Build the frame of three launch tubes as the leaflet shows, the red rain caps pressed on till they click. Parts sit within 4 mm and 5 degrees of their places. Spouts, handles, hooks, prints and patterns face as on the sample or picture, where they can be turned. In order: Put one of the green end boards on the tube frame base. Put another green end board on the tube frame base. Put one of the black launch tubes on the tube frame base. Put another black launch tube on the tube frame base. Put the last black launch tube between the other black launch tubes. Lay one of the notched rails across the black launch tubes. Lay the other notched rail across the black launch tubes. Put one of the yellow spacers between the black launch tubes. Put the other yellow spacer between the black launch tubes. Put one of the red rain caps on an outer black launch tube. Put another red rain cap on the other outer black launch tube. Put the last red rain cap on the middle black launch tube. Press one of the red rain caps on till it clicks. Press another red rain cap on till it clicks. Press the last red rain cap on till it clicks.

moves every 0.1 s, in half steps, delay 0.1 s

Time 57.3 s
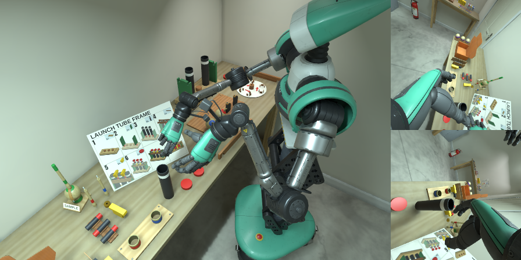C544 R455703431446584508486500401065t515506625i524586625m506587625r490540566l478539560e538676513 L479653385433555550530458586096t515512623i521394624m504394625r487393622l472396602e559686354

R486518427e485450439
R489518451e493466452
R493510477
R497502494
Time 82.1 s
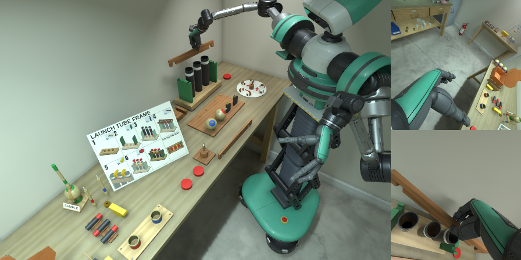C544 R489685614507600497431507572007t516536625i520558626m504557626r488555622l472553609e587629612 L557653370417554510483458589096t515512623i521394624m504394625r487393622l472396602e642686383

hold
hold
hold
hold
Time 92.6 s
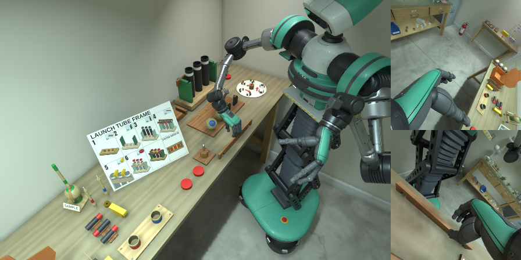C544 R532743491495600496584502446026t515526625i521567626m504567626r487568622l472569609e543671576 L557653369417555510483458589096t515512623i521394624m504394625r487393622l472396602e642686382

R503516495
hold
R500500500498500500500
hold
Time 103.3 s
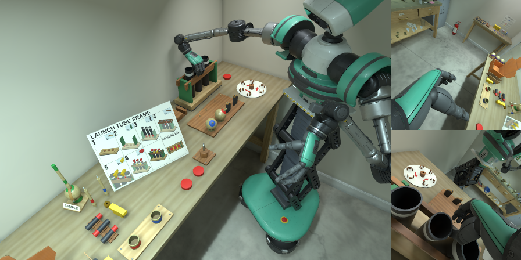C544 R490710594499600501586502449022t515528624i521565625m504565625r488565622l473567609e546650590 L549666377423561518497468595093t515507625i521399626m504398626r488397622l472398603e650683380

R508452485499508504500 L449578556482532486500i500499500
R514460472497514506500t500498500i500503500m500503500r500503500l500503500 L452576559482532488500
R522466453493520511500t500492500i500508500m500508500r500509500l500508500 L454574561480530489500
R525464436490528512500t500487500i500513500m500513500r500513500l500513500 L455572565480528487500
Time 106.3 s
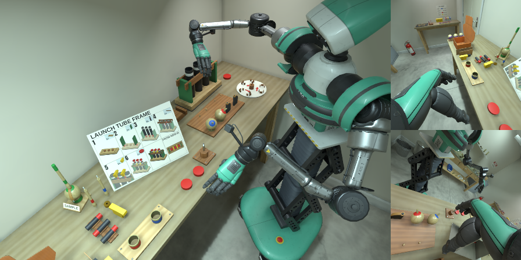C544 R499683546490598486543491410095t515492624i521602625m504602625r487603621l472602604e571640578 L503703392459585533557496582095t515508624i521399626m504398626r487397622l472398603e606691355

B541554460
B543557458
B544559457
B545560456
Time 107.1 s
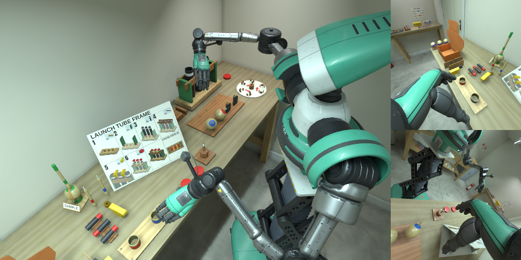C544 R497683518487598488519491402095t515492624i521602625m504602625r487603621l472602604e575640533 L463703367469585542575496566095t515508624i521399626m504398626r487397622l472398603e555691307

B547561455
B546560455
B545558457
B543557458
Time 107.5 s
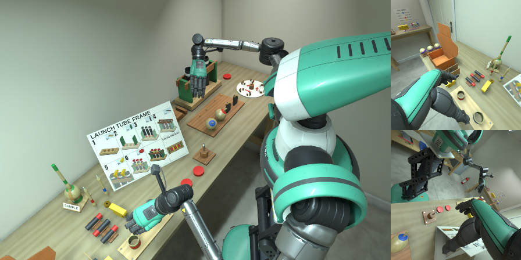C544 R493683503486599490507491401095t515492624i521602625m504602625r487603621l472602604e572640508 L440703358474585545583495555095t515508624i521399626m504398626r487397622l472398603e523691287

B541555460
B539552461
B537549464
B535546466
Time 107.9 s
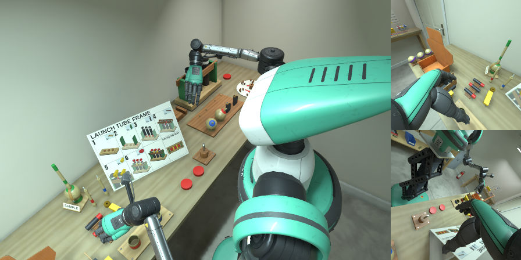C544 R488683491485599492495491401095t515492624i521602625m504602625r487603621l472602604e567640486 L418703353480585548589495545095t515508624i521399626m504398626r487397622l472398603e492691273

B532543469
B529538472
B525534475
B522530478
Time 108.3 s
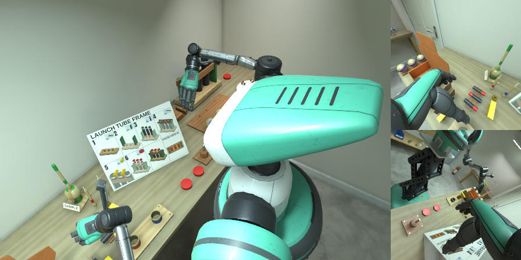C544 R483683483484599493486491401095t515492624i521602625m504602625r487603621l472602604e561640470 L402703351484585550593495538095t515508624i521399626m504398626r487397622l472398603e467691264

B518526481
B515521485
B511516488
B508511492
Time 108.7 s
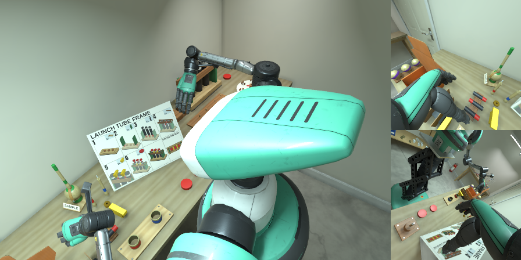C544 R480683478484599494481491402095t515492624i521602625m504602625r487603621l472602604e557640460 L392703351487585550594495533095t515508624i521399626m504398626r487397622l472398603e452691260

B504506496
hold
hold
hold
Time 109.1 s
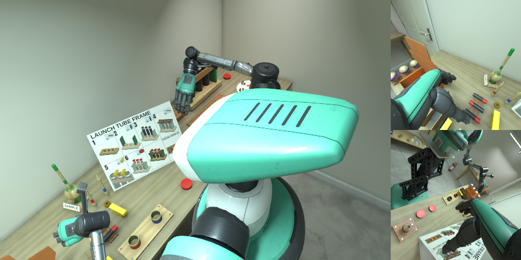C544 R480683477484599494480491402095t515492624i521602625m504602625r487603621l472602604e556640458 L390703351487585550595495532095t515508624i521399626m504398626r487397622l472398603e448691259

hold
hold
L498502500
L499510510496506501500
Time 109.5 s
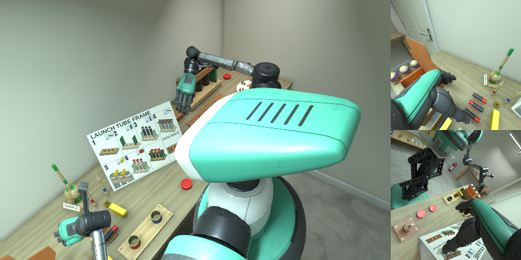C544 R480683477484599494480491402095t515492624i521602625m504602625r487603621l472602604e556640458 L390703351487585550595496532095t515508624i521399626m504398626r487397622l472398603e448691259

L503522524492512501500
L506536540486520502500
L507550551480526503500
L506558560478530505500
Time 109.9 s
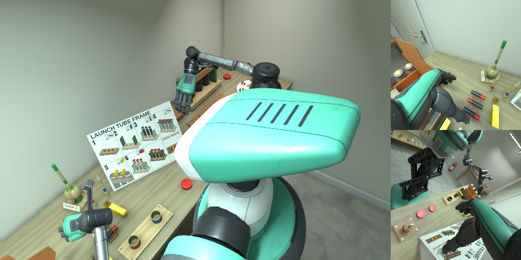C544 R480683477484599494480491402095t515492624i521602625m504602625r487603621l472602604e556640458 L391709356491589545598498522095t515508624i521399626m504398626r487397622l472398603e447691262

L507562562478532505500
L509562563476534503500
L511562563476534503500
L513560563478534505500
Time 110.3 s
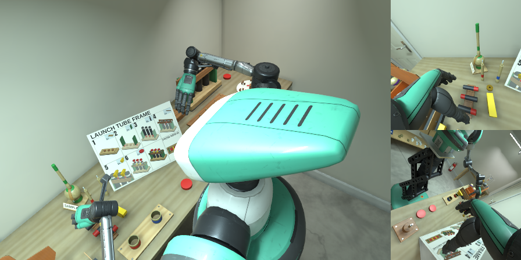C544 R480683477484599494480491402095t515492624i521602625m504602625r487603621l472602604e556640458 L393722369498595531600503498095t515508624i521399626m504398626r487397622l472398603e444692271

L513562563478532505500e487496554
L513562563476532503500
L513560563476532503500
L515558561478532503500
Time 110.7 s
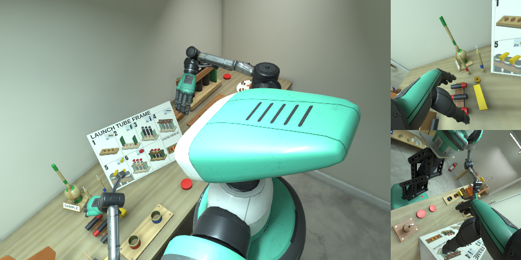C544 R480683477484599494480491402095t515492624i521602625m504602625r487603621l472602604e556640458 L396735381501599515597503474095t515508624i521399626m504398626r487397622l472398603e442692283

L514554557482530503500
L512544545486524502500
L508530531490516501500
L504516516494508501500
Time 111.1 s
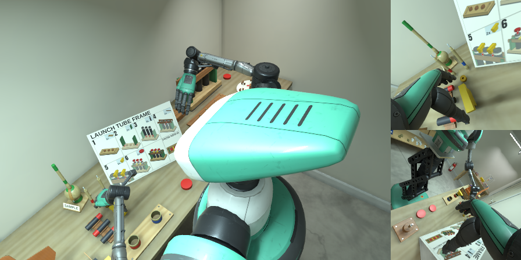C544 R480683477484599494480491402095t515492624i521602625m504602625r487603621l472602604e556640458 L399746391501600502590500456095t515508624i521399626m504398626r487397622l472398603e442691296

hold
hold
hold
hold
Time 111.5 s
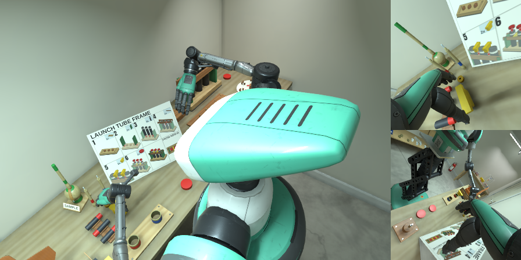C544 R480683477484599494480491402095t515492624i521602625m504602625r487603621l472602604e556640458 L399747392500600500589500454095t515508624i521399626m504398626r487397622l472398603e442690299

hold
L500504498
L502510498
L502520498500502502500
L502524498
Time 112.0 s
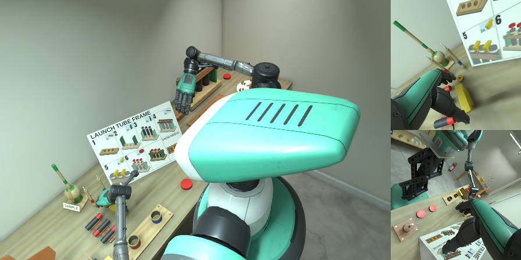C544 R480683477484599494480491402095t515492624i521602625m504602625r487603621l472602604e556640458 L399749392500600500589500454095t515508624i521399626m504398626r487397622l472398603e443691298

L500526498
L502524498t500497500i500500499m500502500r500503500l500499500
L500520500t500491500i500505500m500508500r500508500l500503502
L500514500t500488500i500508500m500511500r500512500l500507503
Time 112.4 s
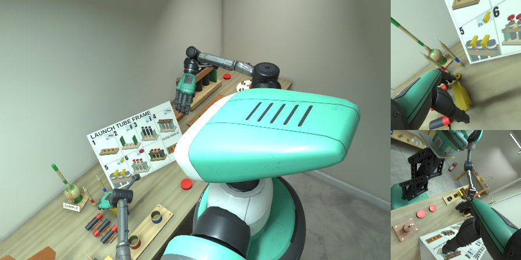C544 R480683477484599494480491402095t515492624i521602625m504602625r487603621l472602604e556640458 L399754392500600500588500453091t515506624i521401626m504399626r488399622l472397603e444692299

Lt500490500m500511500r500511500l501510504
L500502500t500499501i500495499m500499500r500499500l500503501
Lt500494501i500495500m500499500r500496500
Lt500487501i500500501m500501500
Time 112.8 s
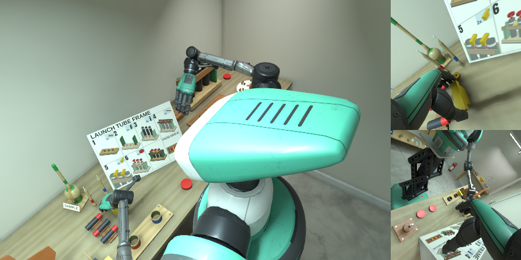C544 R480683477484599494480491402095t515492624i521602625m504602625r487603621l472602604e556640458 L399755392500600500588500453082t515501625i521402626m504405626r488407622l472406607e444692299

Lt500487501m500503500
R500500498 L500498500t500489500i500505501m500507500r500501500l500500501
R497506492500494500500 L500492500
R494512487500486502500 L500480498
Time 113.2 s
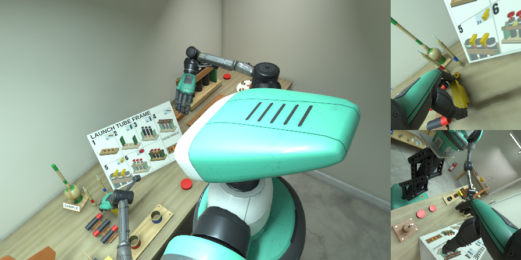C544 R480683477484598494481491402095t515492624i521602625m504602625r487603621l472602604e556640458 L399755392500600500588501453079t515497625i521402627m504404625r488406622l472404607e444692299

R493520477501476504500 L498460498t500488500i500504501m500508500r500501500l500501501e484488490
R490526471501468504500 L495440497i500504501e480482487
R489532465499464506500 L493418495e478478487
R487534463499462506500 L487400492500500498500e476474485
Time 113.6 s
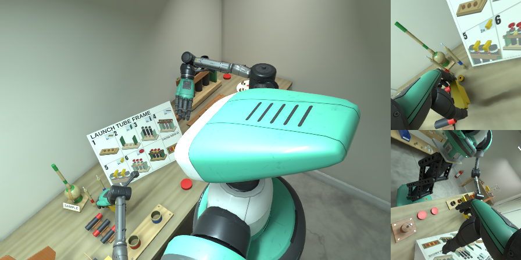C544 R478687472483598492499491400095t515492624i521602625m504602625r487603621l472602604e554642458 L399746392499600501588501453078t515497625i521402627m504404625r488407622l472406608e442690297

R489536463501460506500 L482394488e472470488
R489534463501460506500 L480392487500500498500e470466490
R489534463501460506500 L476390485
R489534463501460506500 L474390486500500498500
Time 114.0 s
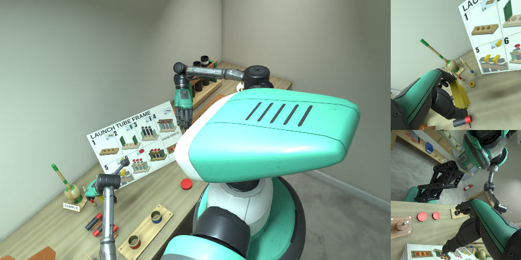C544 R475695464481597486527492404095t515492624i521602625m504602625r487603621l472602604e549644459 L395724389500600501588500453078t515497625i521402627m504404625r488407622l472407608e437685295

R489536463501460508500 L471392484498500498500
R487534463501462508500 L469392484498500498500
R487534463501462508500 L468394484497500496500
R486534462501462506500 L465396483
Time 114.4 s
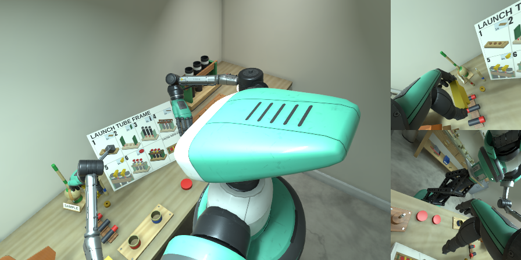C544 R473702456481596482554495416095t515492624i521602625m504602625r487603621l472602604e544646460 L388702386501600500589499454078t515497625i521402627m504404625r488407622l472407608e431676295

R486534462501460508500 L465402483498500498500
R485532462501460508500 L468410484498500498500e479446509
R485532462503462508500 L474428488
R486532462503462508500 L478448489
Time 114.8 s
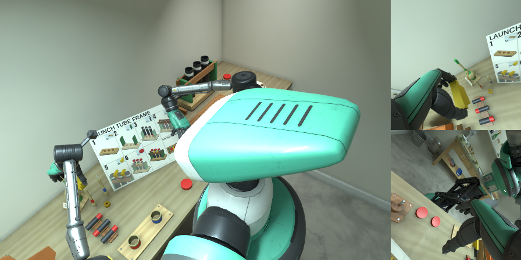C544 R470709449481596478575499434095t515492624i521602625m504602625r487603621l472602604e538650460 L381682383503600498589496454078t515497625i521402627m504404625r488407622l472407608e427666297

R486532460503462508500 L489474493
R484532460503460508500
R482530460503460508500
R482530458503462508500
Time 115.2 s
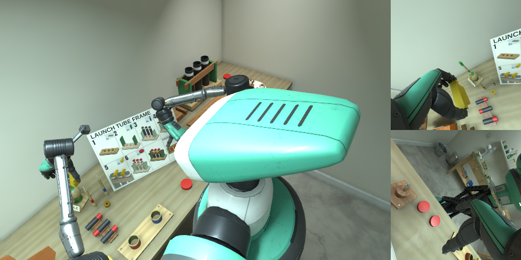C544 R466716440483595475591505458095t515492624i521602625m504602625r487603621l472602604e532653459 L379677382503600498589496454078t515497625i521402627m504404625r488407622l472407608e426662298

R482530458503462508500
R482530458503462508500
R480528458503460508500
R478528457503460510500e460510489
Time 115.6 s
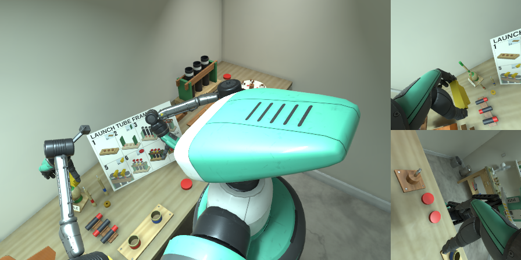C544 R462723432485595473598511485095t515492624i521602625m504602625r487603621l472602604e525657458 L379678382503600498589496454078t515497625i521402627m504404625r488407622l472407608e426662298

R477526455505462509500
R477524455505462509500 L500498500
R475522455505462507500
R475522455505462507500
